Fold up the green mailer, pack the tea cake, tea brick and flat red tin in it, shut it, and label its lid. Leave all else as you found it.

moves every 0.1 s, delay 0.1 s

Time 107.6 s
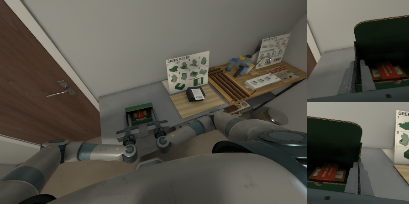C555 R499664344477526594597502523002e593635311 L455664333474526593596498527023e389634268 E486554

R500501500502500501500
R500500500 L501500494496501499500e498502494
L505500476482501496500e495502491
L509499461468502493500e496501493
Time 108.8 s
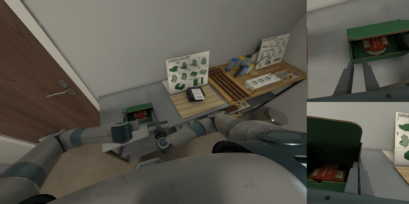C555 R499664344477525594597502523002e593636309 L462659318489588546598501520023e389624282 E486554

L514450491471528501500e501449549
L516436491471539503500e504439554
L517429494472547504500e507431555
L518438505477552505500e503415553
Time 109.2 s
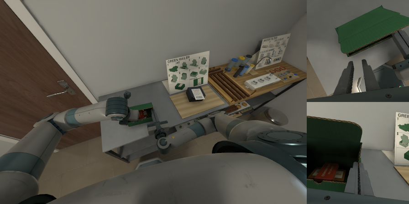C555 R499664344477525594597502523002e593636309 L467642316498598519598505483023e390607298 E486554

L518454519482555504508e499405546
L517477537488557504500e498402538
L516496551492557502526e502411529
L515507560496557501500e509438521
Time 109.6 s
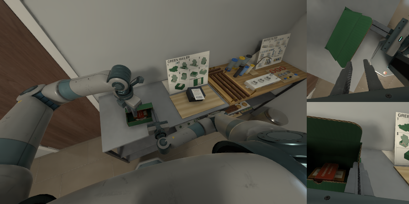C555 R499664344477525594597502523002e593636309 L472631322499600503575503434045e391585309 E486554

L513511562497554500500e516464516
L510510547499541499500
hold
hold
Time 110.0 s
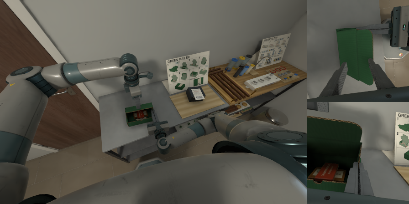C555 R499664344477525594597502523002e593636309 L476634340500600499530499405057e395569315 E486554

hold
L499500500501501500500
hold
hold
hold
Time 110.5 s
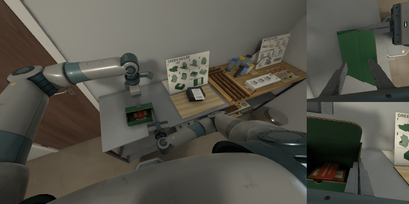C555 R499664344477524594597502523002e593636309 L476635342500600500525500403057e396569316 E486554

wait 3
R500499500
hold
hold
L502507493501500500500
L503516487503501501500
L504523482506501502500
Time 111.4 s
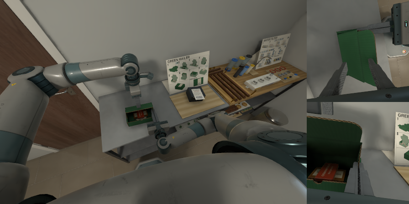C555 R499664344477525594597502523002e593636309 L477636341500600500525500403057e396569316 E486554

L504525482509500502500
L503528486511500503500
L502531491513500503500
L499532499514500504500
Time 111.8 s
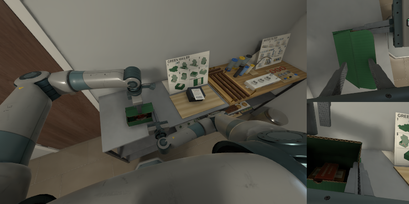C555 R499664344477524594597502523002e593636309 L478645336497599512524512404058e397575315 E486554

L498530505515500504500
L498520503511500503500
R499498499500500500522 L500510498
L500503495
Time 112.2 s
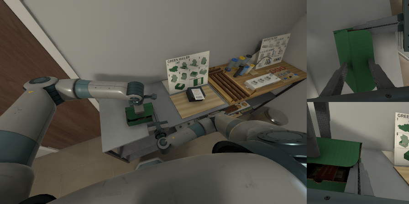C555 R499664344477524594597502523002e593636309 L478652337494597524524525406057e398579314 E486554

hold
hold
R501500496
R505500483
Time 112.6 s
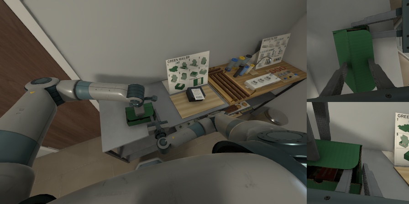C555 R499664345477524594597502523024e593636309 L478652336494597525524526406057e398580314 E486554

R512501468500499499500e512509479
R523501467498498500500e528506472
R535501477495498501500e542494478
R545500501489498503500e556472494
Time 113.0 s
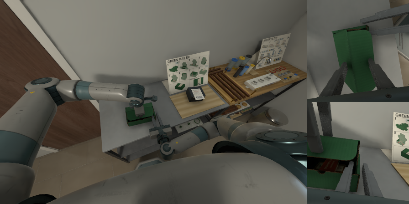C555 R503664337476525594597502524024e596637304 L478652336494597525524525406057e398580314 E486554

R549500522483498504500e562452510
R538500538477498502500e553442525
R521502543472497499500e537440535
R506502543469496497500e520442542
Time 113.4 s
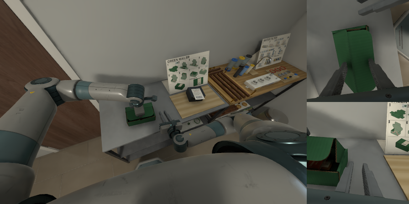C555 R517665345473545585596510525024e617622308 L477652336493597525524525406058e397580315 E486554

R497502541468496496500e509444545
R493502538467495495500
R491501537467495495500
R490501537466495495500
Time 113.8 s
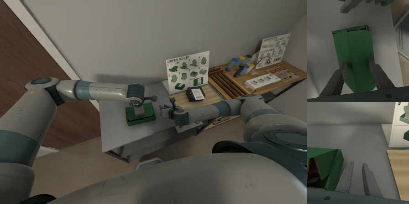C555 R517667357472569566596513526024e619609318 L478653336494597525524525406058e398580314 E486554

R489500537466495495500
R489498537466495495500
R486498536465496494500e464474537
R482498534464496493500e449483538
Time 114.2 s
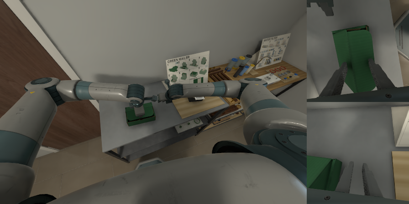C555 R514668370475590536595516526024e615594331 L478652336493597525524525406058e398580314 E486554

R474499530464496491500
R463501520466496489500
R453504510469496486506
R445508498473497484500
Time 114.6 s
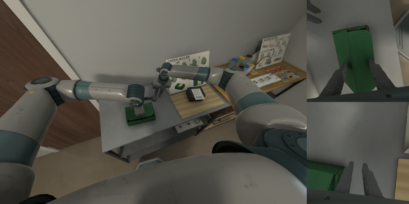C555 R506668380484599498596516524024e596589343 L478652336493597525524525406058e398580314 E486554

R439510490478497482517
R439511482483498484500
R442511477488499487540
R448511474492500491540
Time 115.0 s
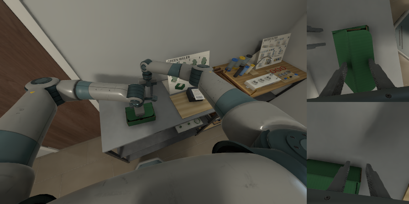C555 R485672376504596471597503524072e553591350 L478652335494597525524525406058e399580314 E486554

R453511473495500495528e438506490
R466509477
R480505485
R492502493
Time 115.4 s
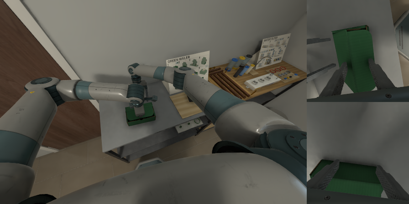C555 R474675369508594467597500524100e540592348 L478652336494597525524526406057e399580314 E486554

hold
hold
hold
R501500495 L500507502502500501500
R503500491 L500514504503500501500
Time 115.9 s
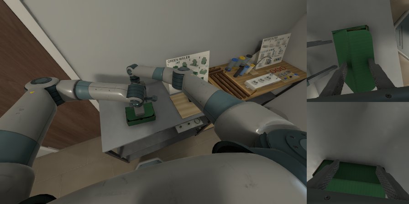C555 R472675368508594467597500524100e538592347 L478652336494597525524526406058e398580314 E486554

R504500488 L500520507
R505500488 L499521509501500500500
R504500491 L498519508
L498518506501500500500
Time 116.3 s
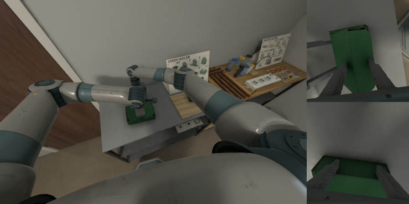C555 R473676366508594467597500524100e541593348 L478657337493596526524527407058e399583314 E486554

L499517502507500502500
L500517498513500504500
L501514495517500504500
L501512494517500504500
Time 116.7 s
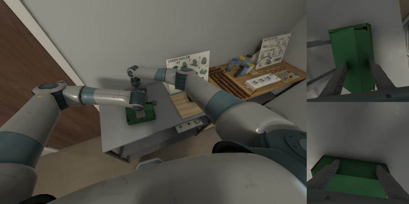C555 R474676365508594468597500524100e542593347 L478662338492595531523532408059e400586313 E486554

L501511494e508511499
L501510495505500502500
hold
hold
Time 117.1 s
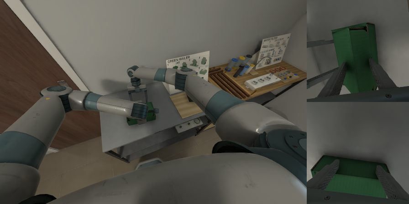C555 R474676365508594467597500524100e542594348 L478664338488588546522548415061e403590313 E486554

hold
hold
L500505499495500499500
L500501501490500498500
L500497502486500497500
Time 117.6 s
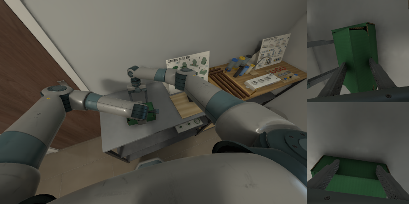C555 R474676365508594467597500524100e542594348 L478664338488588546522547415061e403589313 E486554

L500495504485500496500
L499497507487500496500
L499499509490500497500
L499502506497500499500
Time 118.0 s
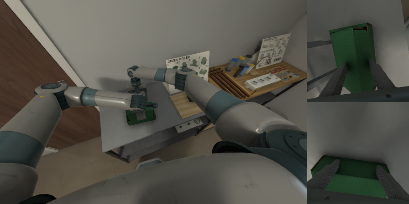C555 R474676365508594467597500524100e542594348 L478663339492594532523533408058e400586313 E486554

L500505502506500501500
L501508496513500503500
L502508494516500504500
hold
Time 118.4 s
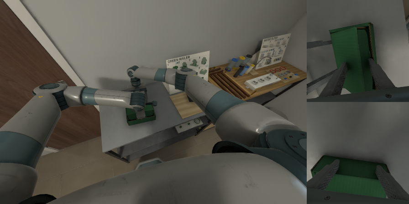C555 R474676365508594467597500524100e542594347 L477664340492594533523534409058e400587313 E486554

hold
hold
hold
hold
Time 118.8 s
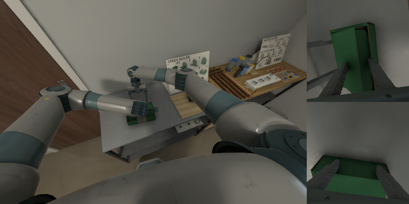C555 R474676365508594467597500524100e542594347 L478665339489590542522544413058e402589313 E486554

L500499499
hold
hold
hold
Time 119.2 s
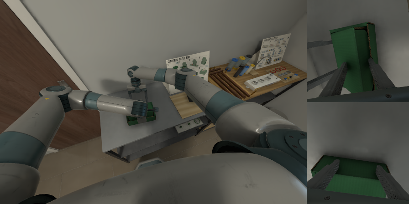C555 R474676365508594467597500524100e542594347 L478665339489590542522543413058e402589312 E486554

hold
L502501495493500498500
L503502491485500496509
L504504488479501494500
L504506487477501494500
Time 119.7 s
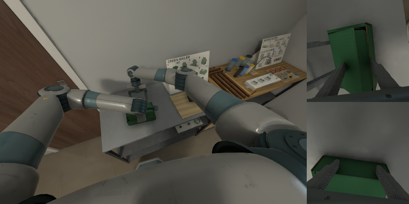C555 R474676365508594467597500524100e542594347 L478666338491594534523535409067e401589312 E486554

L503510488477501494500
L503515490478500494500
L502516493484500496500
R503496502501500500500 L501513496
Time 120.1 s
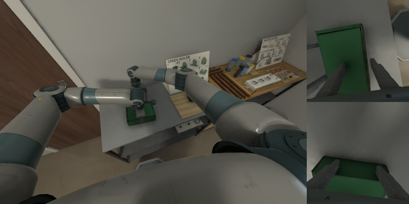C555 R474676365508594467597500524100e542594347 L479669335497599511523511403067e399588311 E486554

R517484514505500501500 L500498498495500498500
R535470527510500502500 L497482501496500498500
R552462529514498503500 L489475508494500496500
R563462521516494503491 L482476516491501493484
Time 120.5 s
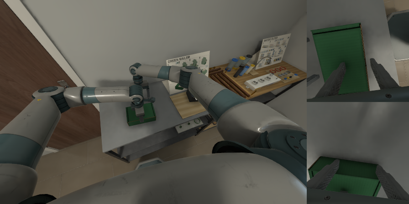C555 R480671370507596473597500524100e548591349 L479668334500600504523504403067e398589311 E486554

R570468504517489503500e585476503 L475481522488501491500
R575474490517484501475 L471485525486501489475
R578478480517481500500 L469486526485501488500
R579481477516478499484 L468486526485501488483
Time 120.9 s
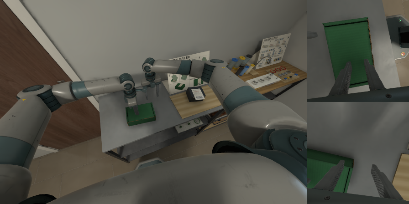C555 R505660371507600495592496538074e582582350 L469662342511599488522486403034e389584308 E486554

R580484479515476498500 L469486526485502488500
R580486484515473497490 L470486524486502489483
R580489490514470495500e577480466 L479490517490501491500
R580491496514466494496e573478461 L488494509
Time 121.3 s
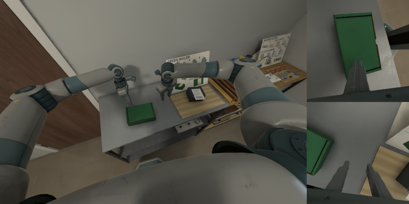C555 R527656367507599513581487558048e602578344 L461658350521594474517470406000e387584307 E486554

R579494501513464492500
R579495504513462491500
R579496507513461490500 L499499499
R577497508513461490500
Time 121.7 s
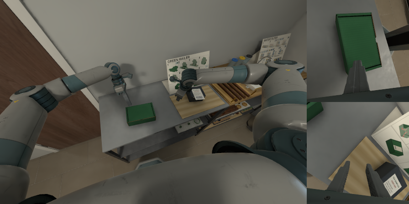C555 R552655367506595530551471581044e626571330 L459657352525592471516466407000e387584307 E486554

R573499508512464491500
R568501507511468492500
R561504506509474493500
R555506506508479494500
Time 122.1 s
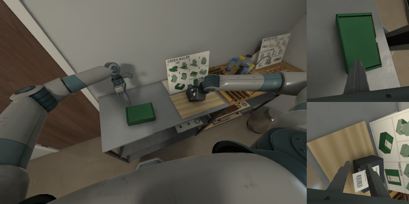C555 R575655371500590543514457589044e646566309 L458657352524593471516467407000e387584307 E486554

R550508506507483495500
R545510505505486496500
R532507503
R518503501502495499500
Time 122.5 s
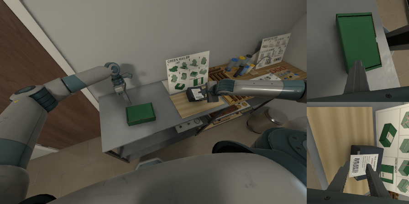C555 R592658373495587549493451587044e655562292 L458657352524593471516467407000e387584307 E486554

hold
hold
R499499499
hold
hold
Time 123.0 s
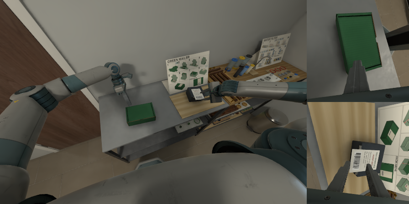C555 R594659373495586550492450586044e656561290 L458657352524593471516467407000e387584307 E486554

R497511500
R495522502
R494525505
R495520508
R496512509
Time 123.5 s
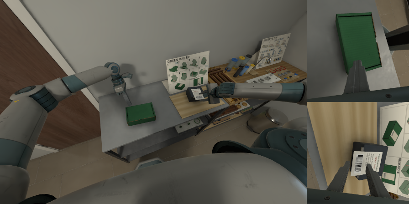C555 R593664374495586550492450586044e654563294 L458657352524593471516467407000e387584307 E486554

R497505510e493502514
R499496506
R499489503500500500492
R499488500
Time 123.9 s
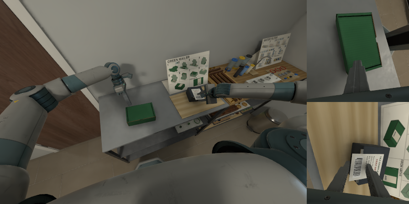C555 R592667377495586550492450586044e653564297 L458657352524593471516467407000e387584307 E486554

R499489501500500500488
R499492501
R499494502500500500488
R499494501
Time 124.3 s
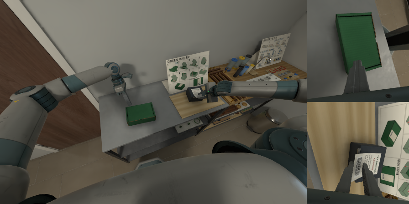C555 R592664378495587550492450586024e653563297 L458657352524593471516467407000e387584307 E486554

R500493500501500500488
hold
hold
hold
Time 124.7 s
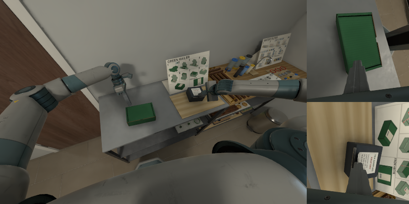C555 R593662378494586551492449586000e654563295 L458657352524593471516467407000e387584307 E486554

hold
R499502501
R498500501
R498492502
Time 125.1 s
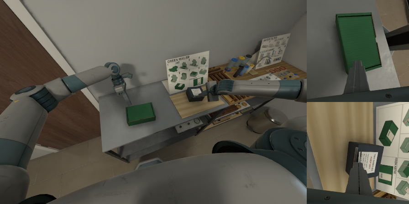C555 R593662378494586550491450586000e654562296 L458657352524593471516467407000e387584308 E486554

R498481503
R498467504
R497457504
R491453501500500499500
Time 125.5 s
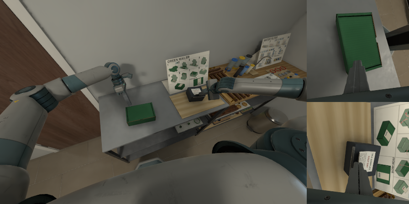C555 R592657379494587550491450586000e654561294 L458657352524593471516466407000e387584307 E486554

R481453498499500499500
R461464491496499499500
R440478483495498500500
R424490478494497499500e471505553
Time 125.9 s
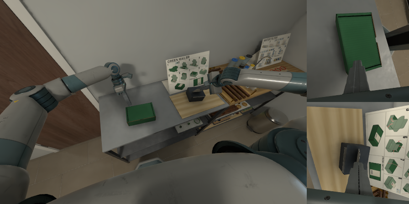C555 R585643379495587548491452587000e653559298 L458657352524593471516467407000e386584307 E486554

R416496474494497499500e460507563
R413499473496497499500e453508567
R413499472
R412500473500497500500
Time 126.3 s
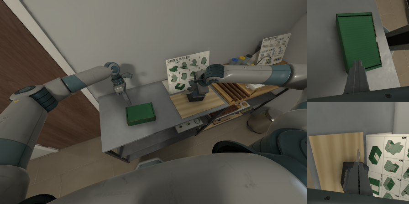C555 R563641372494590543488456589000e644561312 L458657352524593471516466407000e387584307 E486554

R411500474502497501500
R411501476504496501500
R410501477506497502500e415522557
R411500476508497502500e409524551
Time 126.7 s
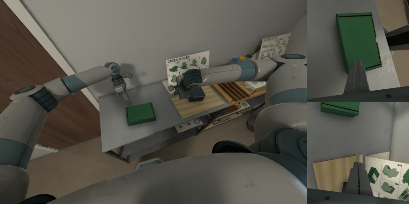C555 R535642364493589544485455588000e624567333 L459657352524593471516467407000e387584307 E486554

R412500474511497502500
R418501474513497503500
R425503474515497503500
R436506475516498504500
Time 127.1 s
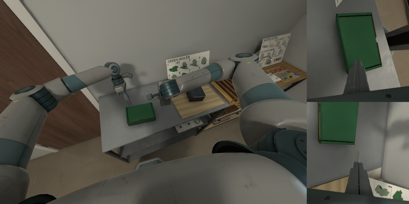C555 R508642357490584553483446582000e594575347 L459657352524593471516467407000e387584307 E486554

R446508477517498504500e424535504
R453510478518498505500e431533498
R459510479518498505500
R471507484513499503500
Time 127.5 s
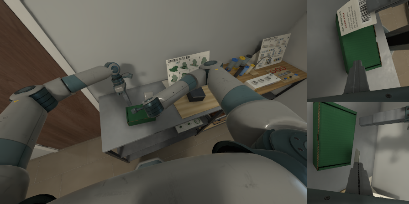C555 R489645350485573567484431571000e569587351 L459657352524593471516467407000e387584307 E486554

R484503490
hold
hold
hold
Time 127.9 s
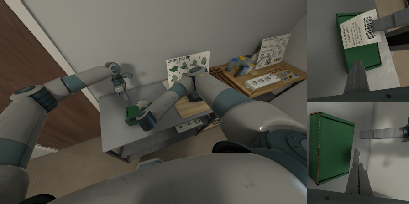C555 R482647346483564575486423563000e558593349 L459657352524593471516467407000e388584307 E486554

hold
hold
hold
R501500500
hold
